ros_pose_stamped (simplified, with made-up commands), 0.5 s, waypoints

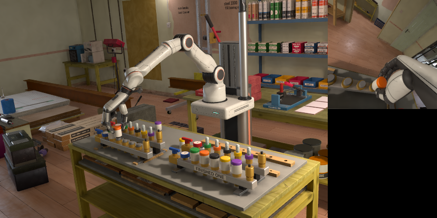R 847 -37 148, -1 0 -100, 94 -34 -1, 33, tips 21 40 176, 34 95 178, 8 93 178, -14 61 79, -31 60 72. Base. Camera 1916 1473 742, -66 -70 -27, -71 70 -8
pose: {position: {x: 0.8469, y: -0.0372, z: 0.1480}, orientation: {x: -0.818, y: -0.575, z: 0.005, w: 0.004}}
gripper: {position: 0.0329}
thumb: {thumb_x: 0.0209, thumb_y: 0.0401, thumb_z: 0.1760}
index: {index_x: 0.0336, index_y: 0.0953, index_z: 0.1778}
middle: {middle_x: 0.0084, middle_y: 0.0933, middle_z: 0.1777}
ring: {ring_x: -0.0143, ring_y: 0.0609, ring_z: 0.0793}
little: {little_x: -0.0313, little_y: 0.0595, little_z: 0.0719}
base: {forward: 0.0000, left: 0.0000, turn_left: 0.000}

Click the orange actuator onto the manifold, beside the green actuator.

pose: {position: {x: 0.8470, y: -0.0369, z: 0.1314}, orientation: {x: -0.818, y: -0.575, z: 0.005, w: 0.004}}
gripper: {position: 0.0184}
thumb: {thumb_x: 0.0233, thumb_y: 0.0597, thumb_z: 0.1708}
index: {index_x: 0.0324, index_y: 0.0856, index_z: 0.1757}
middle: {middle_x: 0.0089, middle_y: 0.0847, middle_z: 0.1744}
ring: {ring_x: -0.0148, ring_y: 0.0607, ring_z: 0.0797}
little: {little_x: -0.0308, little_y: 0.0595, little_z: 0.0719}
base: {forward: 0.0001, left: -0.0001, turn_left: 0.000}
